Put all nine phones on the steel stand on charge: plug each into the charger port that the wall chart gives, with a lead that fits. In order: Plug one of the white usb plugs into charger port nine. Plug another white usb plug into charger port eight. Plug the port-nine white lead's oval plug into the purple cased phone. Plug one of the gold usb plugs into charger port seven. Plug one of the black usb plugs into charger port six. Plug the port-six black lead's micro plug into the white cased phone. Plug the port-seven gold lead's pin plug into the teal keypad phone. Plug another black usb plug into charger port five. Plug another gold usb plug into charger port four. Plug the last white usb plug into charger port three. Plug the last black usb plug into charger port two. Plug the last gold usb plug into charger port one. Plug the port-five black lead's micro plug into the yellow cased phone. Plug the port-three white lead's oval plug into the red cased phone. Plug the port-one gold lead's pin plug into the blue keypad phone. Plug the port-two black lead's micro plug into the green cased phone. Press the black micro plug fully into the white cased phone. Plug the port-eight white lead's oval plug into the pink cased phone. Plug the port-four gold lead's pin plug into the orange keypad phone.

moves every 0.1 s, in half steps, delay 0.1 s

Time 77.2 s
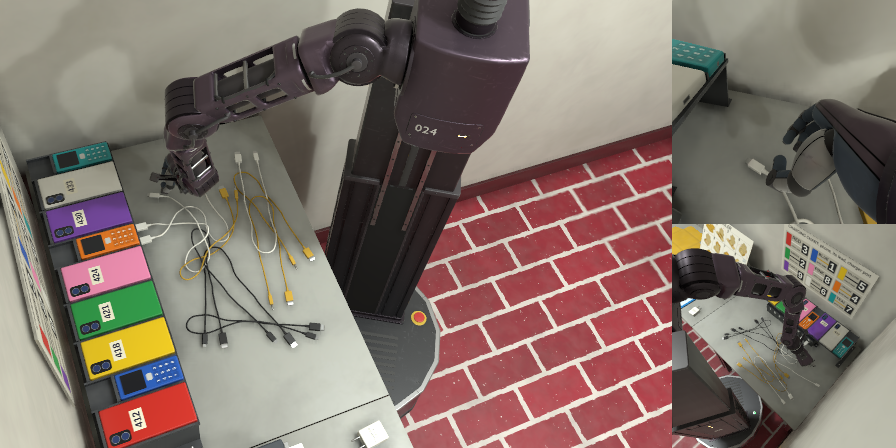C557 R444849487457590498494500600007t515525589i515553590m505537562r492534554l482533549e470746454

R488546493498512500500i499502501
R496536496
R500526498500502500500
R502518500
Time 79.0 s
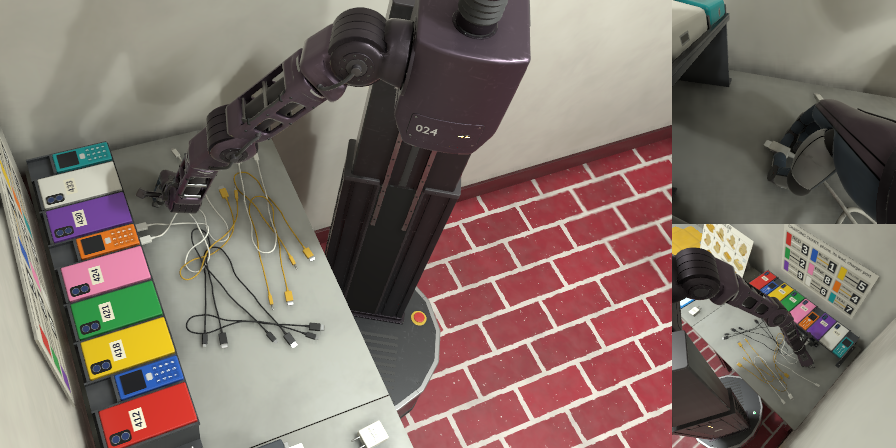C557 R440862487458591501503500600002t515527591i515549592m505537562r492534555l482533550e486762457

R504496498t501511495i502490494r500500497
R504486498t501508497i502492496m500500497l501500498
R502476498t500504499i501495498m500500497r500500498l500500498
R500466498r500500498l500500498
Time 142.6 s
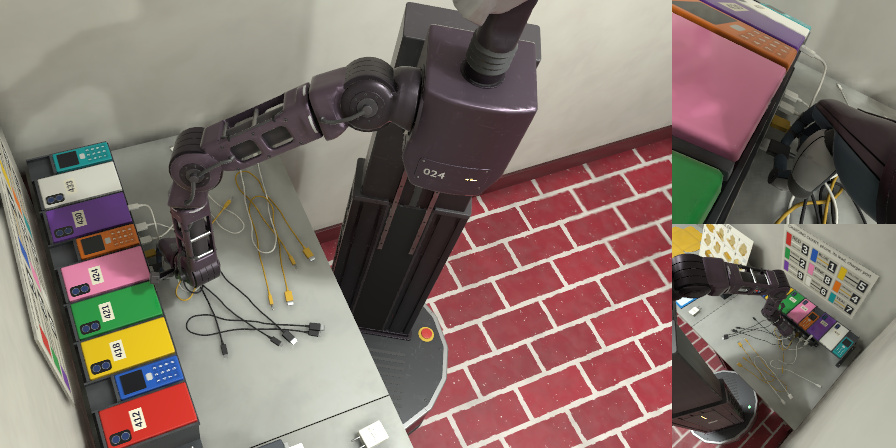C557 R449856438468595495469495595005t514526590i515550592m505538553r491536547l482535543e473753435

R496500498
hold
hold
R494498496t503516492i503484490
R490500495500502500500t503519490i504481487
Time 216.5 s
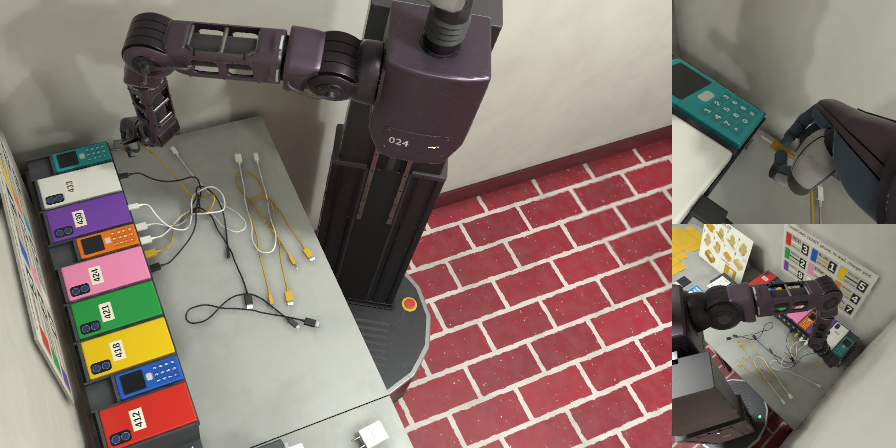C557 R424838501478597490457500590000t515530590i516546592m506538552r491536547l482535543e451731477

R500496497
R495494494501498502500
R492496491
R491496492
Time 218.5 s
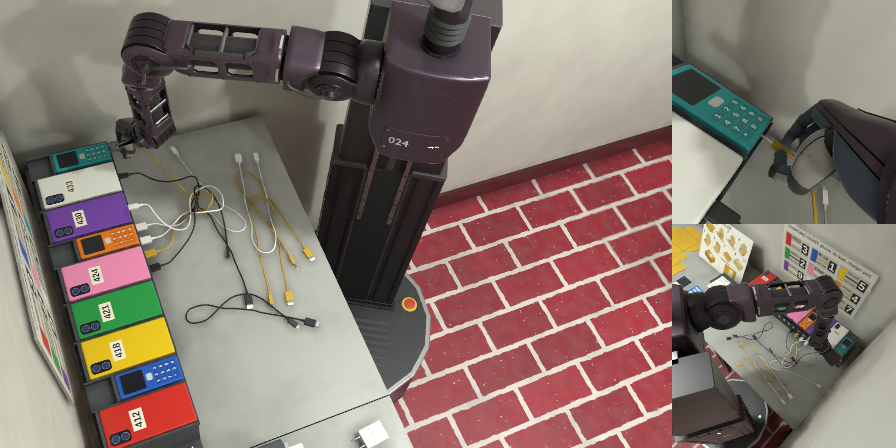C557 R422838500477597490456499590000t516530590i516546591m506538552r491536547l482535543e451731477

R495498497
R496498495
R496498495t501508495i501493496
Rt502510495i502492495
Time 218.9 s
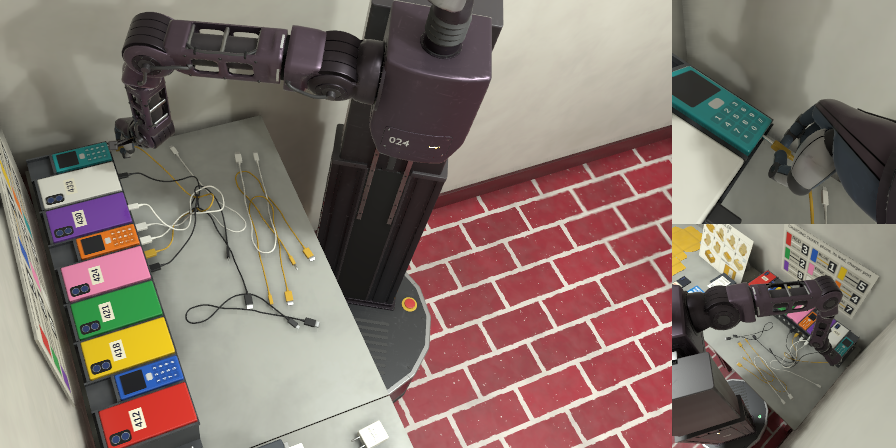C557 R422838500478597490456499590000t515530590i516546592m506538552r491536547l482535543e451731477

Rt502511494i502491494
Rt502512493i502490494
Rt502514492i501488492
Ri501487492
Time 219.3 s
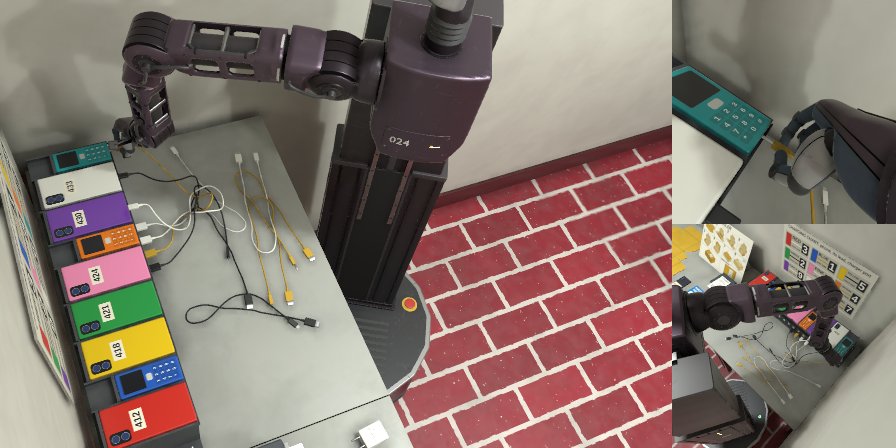C557 R422838500478597490456499590000t515530590i517546592m506538552r491536547l482535543e451731477

R500498497
R502498499
R506498500
R510498502
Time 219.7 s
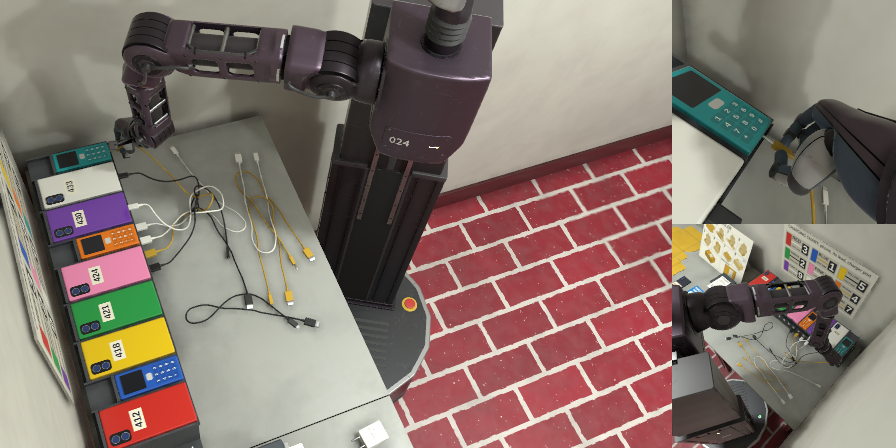C557 R422838500477597490456499590000t515530590i516546592m506538552r491536547l482535543e451731477

R514498504t502511494i501490494
R515498505t501507497i500494497
R513500502i500495497
Rt501506497
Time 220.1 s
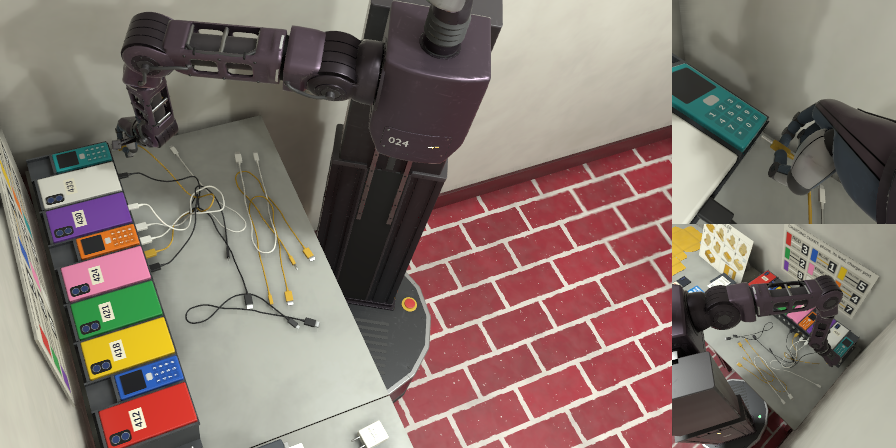C557 R424838501477597490456499590000t516530590i517546592m506538552r491536547l482535543e451731477

hold
R502498499
hold
R502498499502498499500
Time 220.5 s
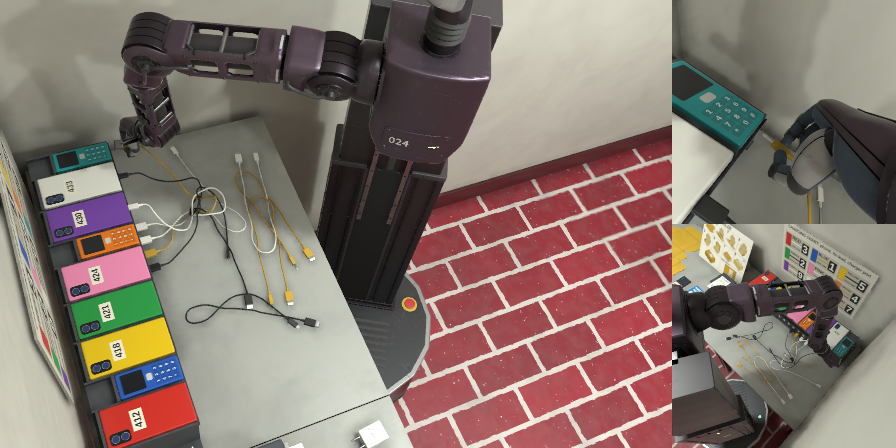C557 R424838501478597490456499590000t516530590i516546592m506538552r491536547l482535543e451731477

R499502498502494496500
R499504498500492494500
R499504498502492496500
hold
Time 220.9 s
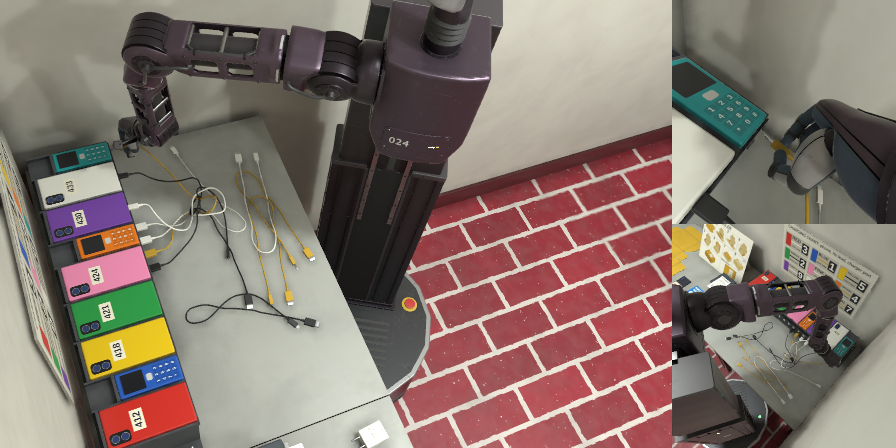C557 R424838501480597490453500588000t516530590i516546592m506538552r491536547l482535543e451731477

R500500497500498500500
R502498499
hold
hold
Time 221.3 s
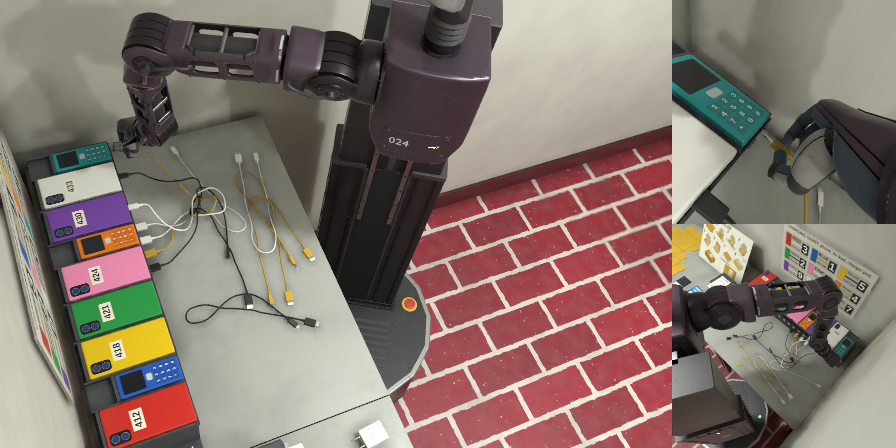C557 R424839501481598490451500587000t516530590i516546592m506538552r491536547l482535543e451731477

R499500498499500498500
R496502498496500498500
R495502497
R495500497
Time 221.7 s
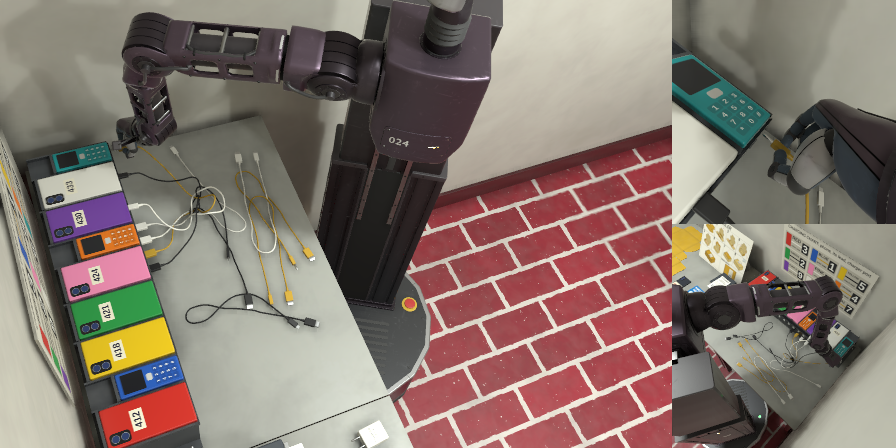C557 R423839501482598488451501587000t516530590i516546592m506538552r491536547l482535543e451731477

R495498494
R496498495
R496498495
R496498495500498500500
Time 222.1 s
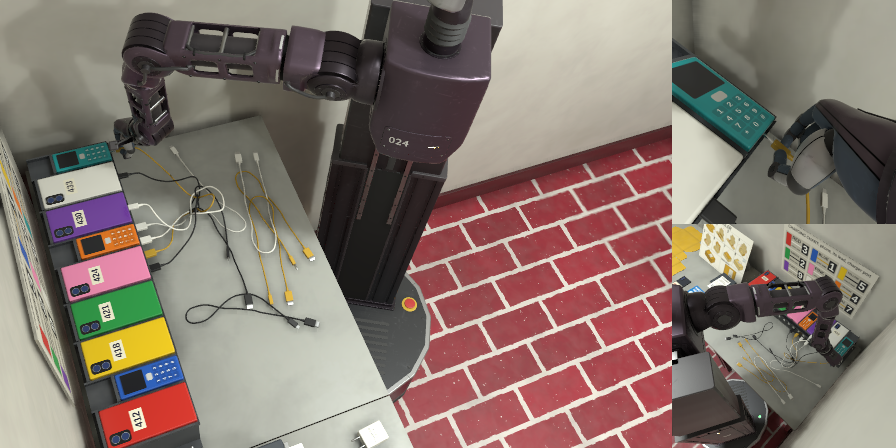C557 R422839500482598488451502587000t516530590i516546592m506538552r491536547l482535543e451731477

Rt501508496i502493496
R499498498t500506497i501494497
hold
Rt501508497i500492496
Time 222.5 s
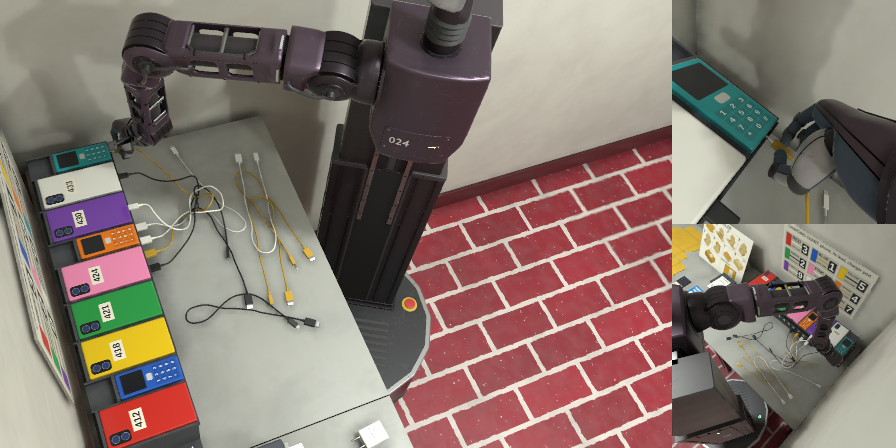C557 R421839500482598488450502587000t516530590i517546592m506538552r491536547l482535543e451731477

Rt501506497i501494497
R500498497t501508496i501493496
R496498495
R493498495500498500500
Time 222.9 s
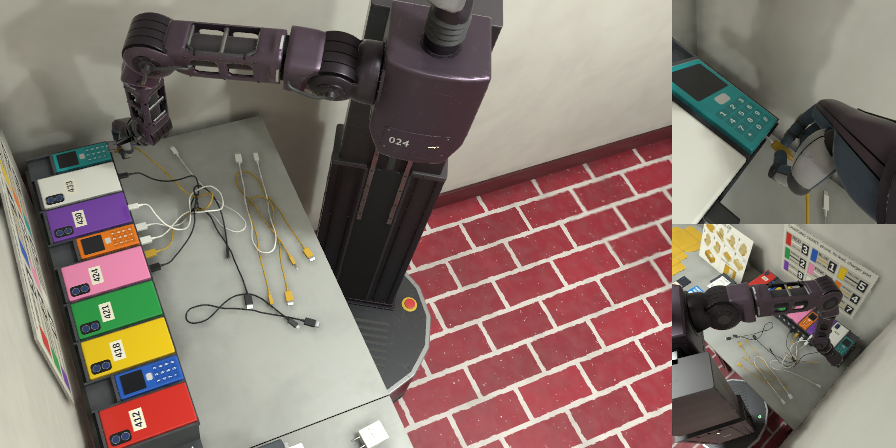C557 R421839500482598488450502587000t515530590i516546592m506538552r491536547l482535543e451731477

R490498495t502510495i502491495
R489500494t502512494i502489493
R488500492t503514493i503488492
R488498492t503515492i503487491
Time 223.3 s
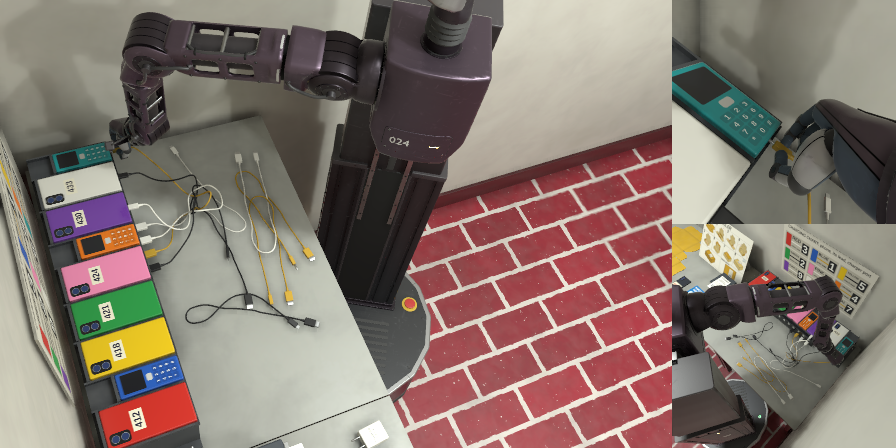C557 R420839499483598487450502586000t515530590i516546591m506538552r491536547l482535543e451731477

R488498492500498500500t504516490i503485489
R488498492t504517490
R489498494
R489498494
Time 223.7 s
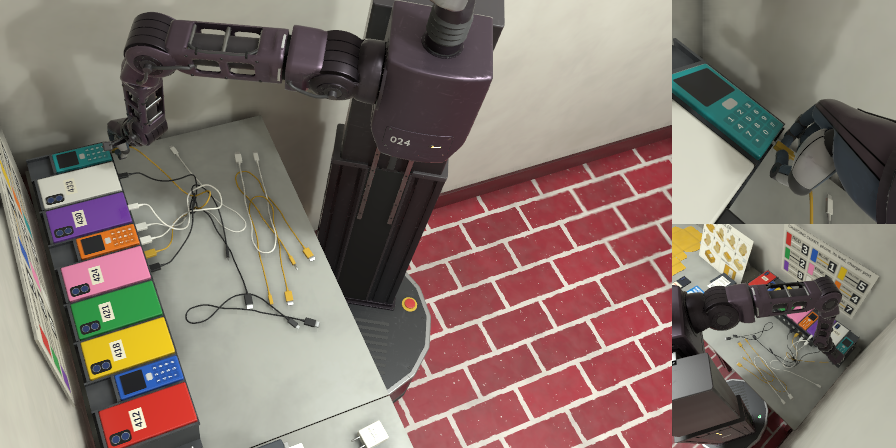C557 R419839499483598487449503586000t514531589i516545591m506538552r491536547l482535543e451732477

hold
hold
R499498498t503513493i503488492
R503498500t501505498i501496498
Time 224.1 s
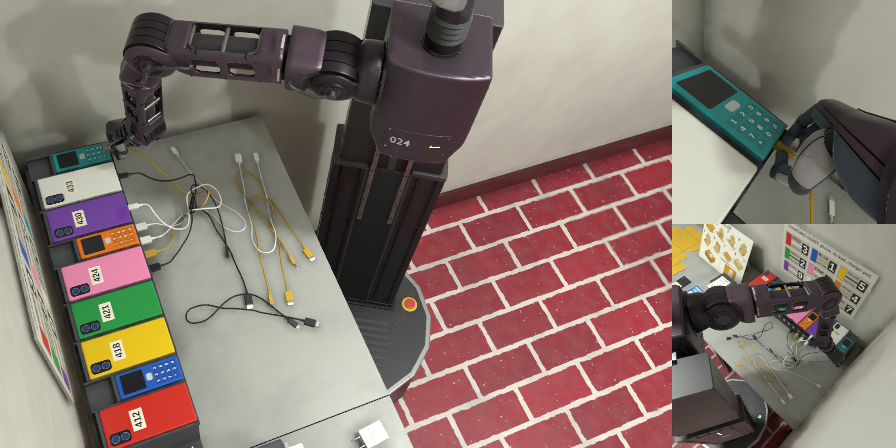C557 R418839499483598487449503586000t515531589i516545591m506538552r491536547l482535543e451732477

Rt500499500i500501500
Rt500497500i500503500
Rt499495501i499504500
Rt499491500i498511500m500499504r500499503l500499503
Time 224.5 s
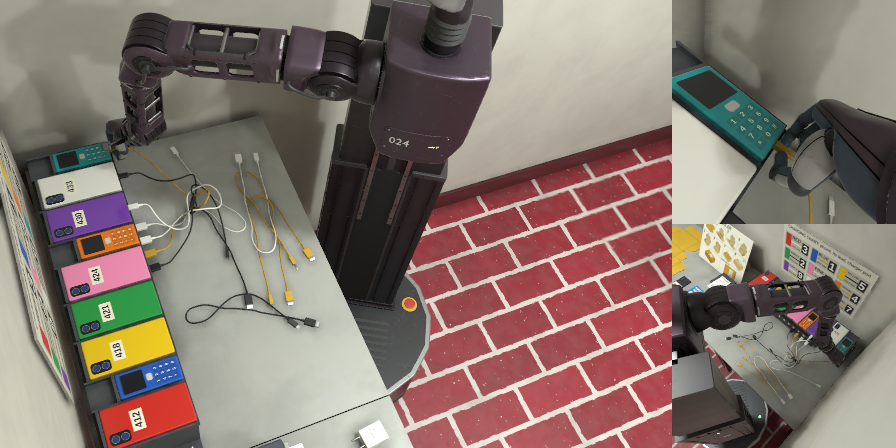C557 R418839499483598487449502586001t515529590i516547591m506538552r491536547l482535543e451731477

R508496501500502503500t499490500i498509500m500498506
R513494502498504507500t500496500i499506500m500499507r500498506l501498505
R522490507497506508500m500500506r500499503l500500503
R532484512495508512500t501502500l500500503
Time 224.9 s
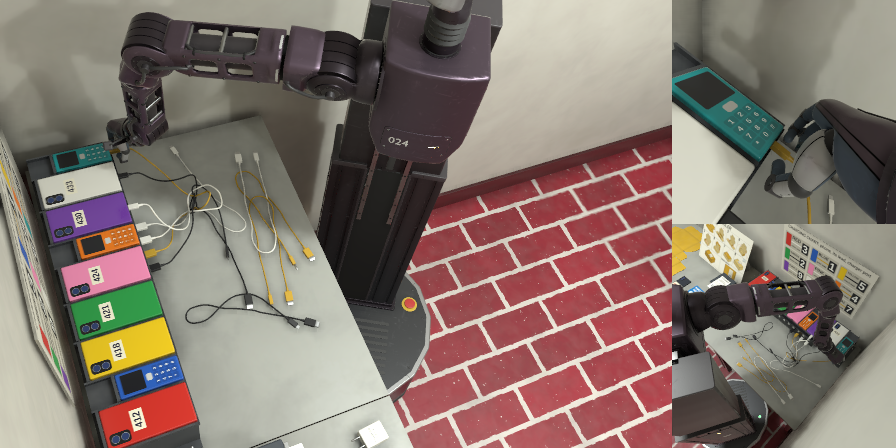C557 R419838499480597487450502587014t514520590i514557591m506536558r491535550l482534546e451731477

R550474520493512519500r500500502l500500501
R566466527491514524500t500501500m500500501l500500501
R561466524491512521500l500500501
R544474514493508514500r500500502
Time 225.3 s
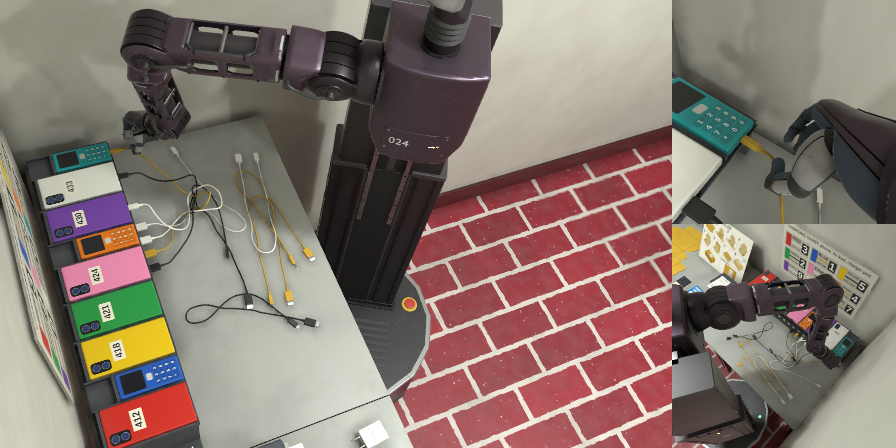C557 R428833503468593484457500590012t515522590i514557591m506537561r491534553l482533548e451729477

R522486507l501500501
hold
R502498499
Rl500499501
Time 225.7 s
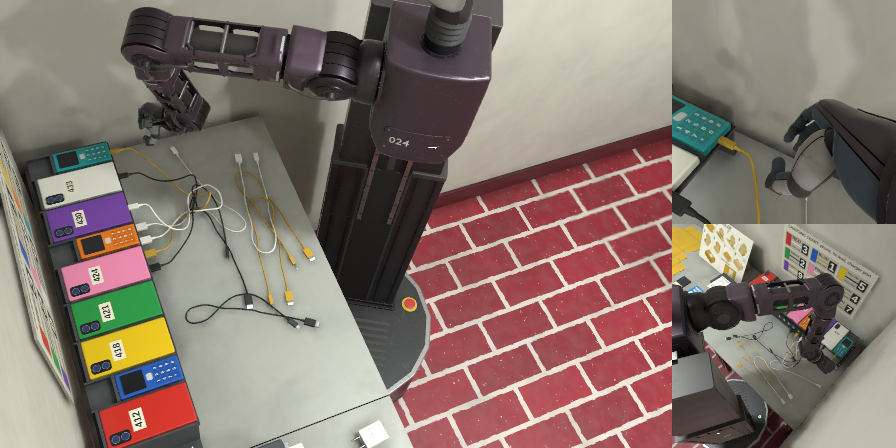C557 R433830505461591483460500592012t514522590i514557591m506537562r491534555l482534549e451728477

Rr500499500
B502502501
B507509504
B514518508
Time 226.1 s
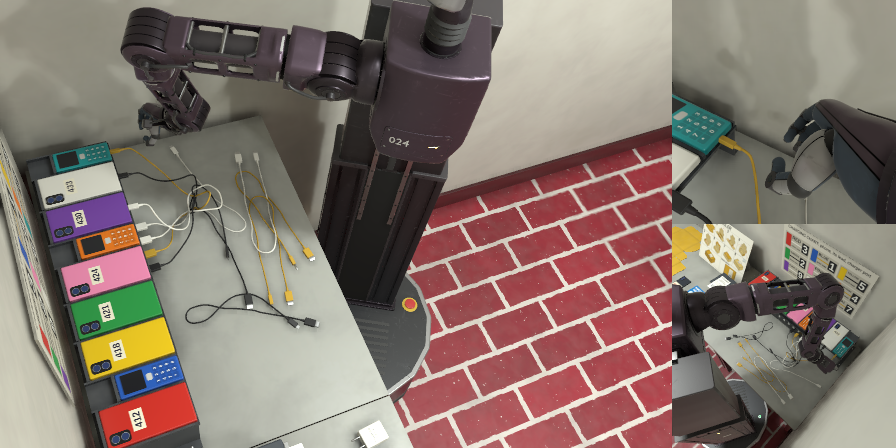C557 R434830505462591483460501592012t514522590i514557591m506537562r492534555l482533550e451728476

B521528512
B527536515
B533543518
B536547521
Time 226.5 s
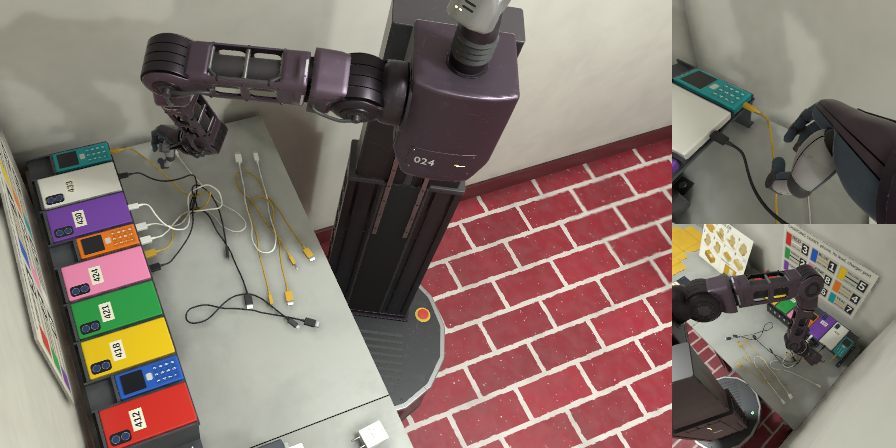C557 R445830488462591481456501590012t514522590i514557591m506537562r492533555l482533550e462728463

B538550522
B539552522
B538550521
B535547520
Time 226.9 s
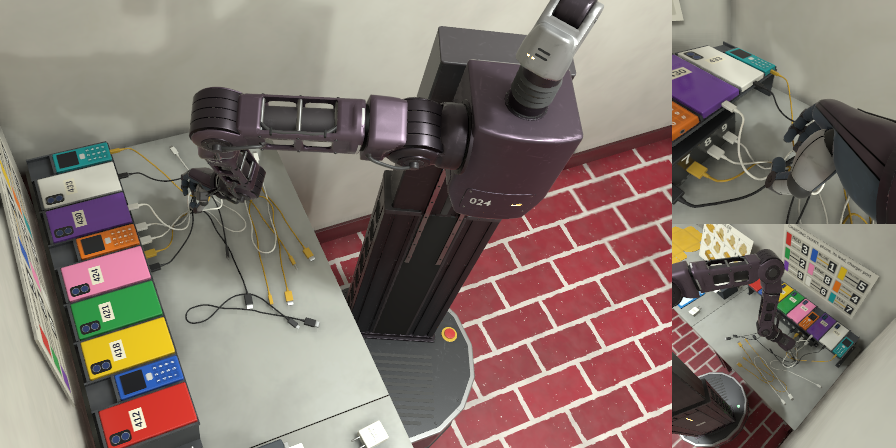C557 R465830461464591479450500587012t514522590i514557591m506537562r492533555l482533550e483728437

B532543519
B527536516
B522528512
R499502503 B515519508
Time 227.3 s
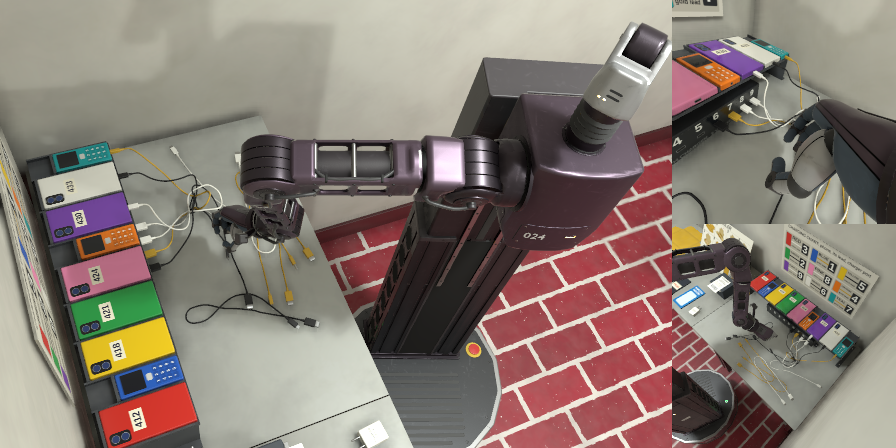C557 R483829440465591477446500584012t514522590i514557591m506537562r492533555l482533550e503728416

B507509504
hold
hold
B500500500 E496499
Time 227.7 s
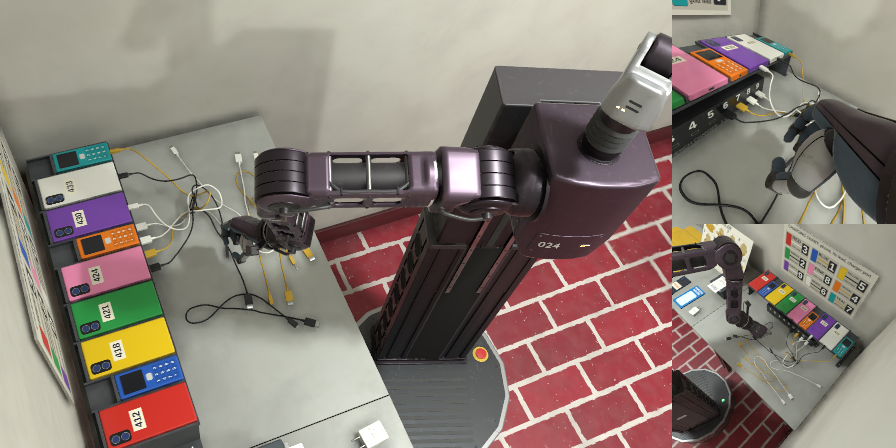C557 R486830436465591477445500584012t514522590i514557591m506537562r492533555l482533550e508728411

E478496
E447490
E413484
E387479
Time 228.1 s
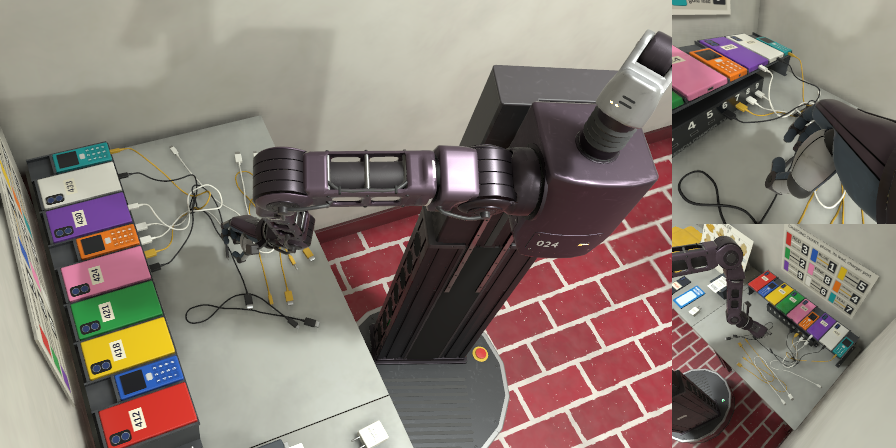C557 R486830436465591477445500583012t514522590i514557591m506537562r492533555l482533550e508728411

E376478
E382479
E405483
E440489
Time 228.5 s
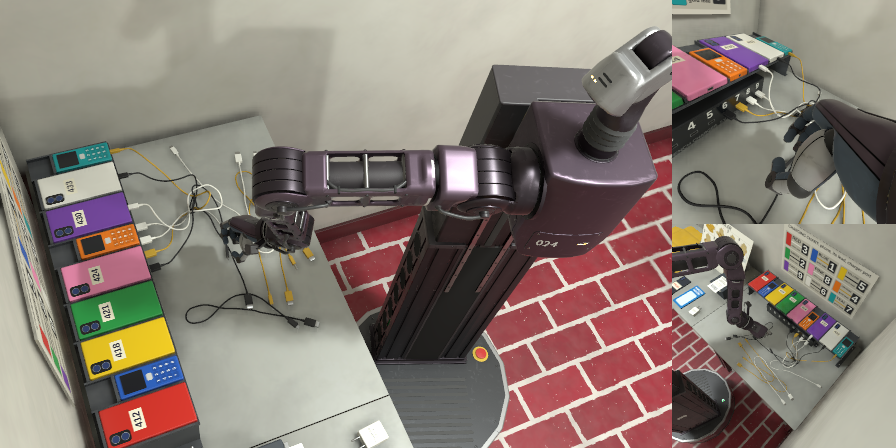C557 R486830436465591477445500583012t514522590i514557591m506537562r492533555l482533550e508728411

hold
hold
hold
hold
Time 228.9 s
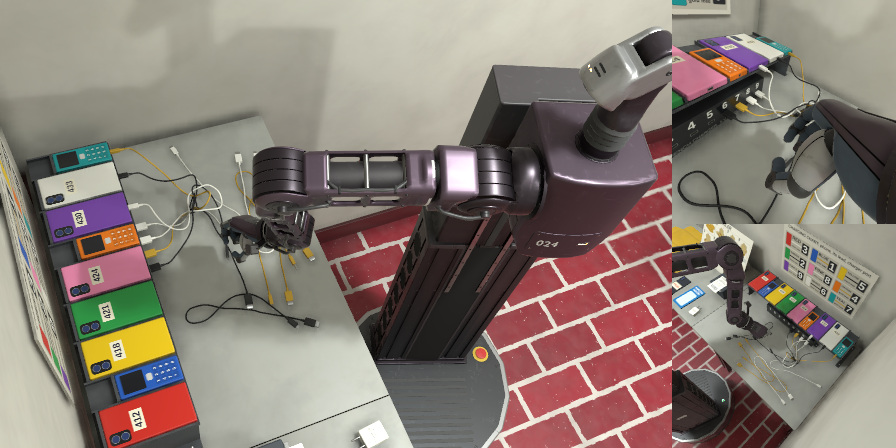C557 R486830436465591477445500583012t514522590i514557591m506537562r492533555l482533550e508728411

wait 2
R495500519500496500500
R486504544500490500500
R478506567500484500500
R473508580500480502500
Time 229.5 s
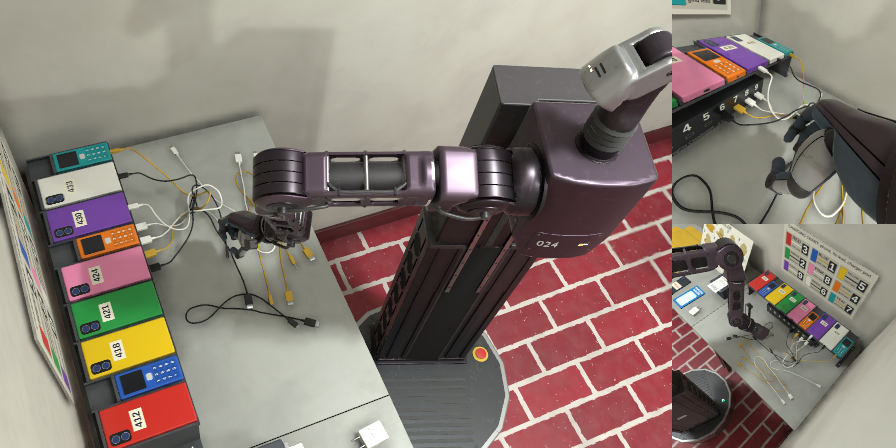C557 R485830440466591475442501582012t514522590i514557591m506537562r492533555l482533550e508730412

R472508586502478500500
R471508588502478500500
R472506586500478500500
R472506584500478502500
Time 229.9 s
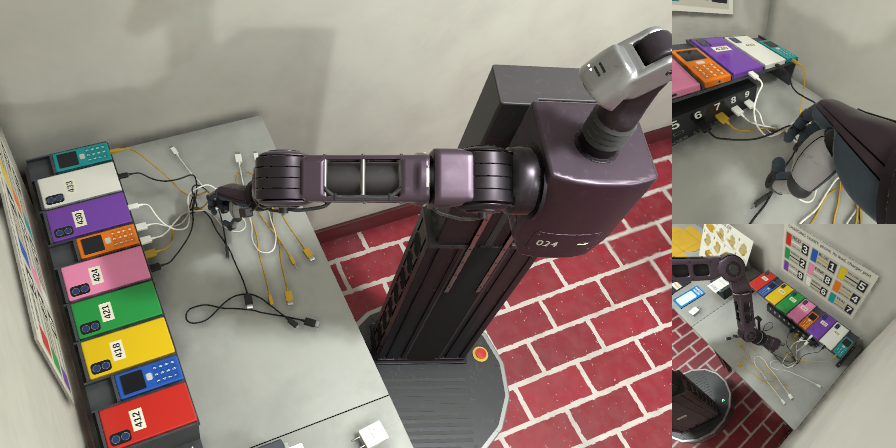C557 R478833457470591471430500572012t514522590i514557591m506537562r492533555l482533550e510739419

R474506576501482502500
R479506565501486502500
R485502548500490500500
R490500533500494500500
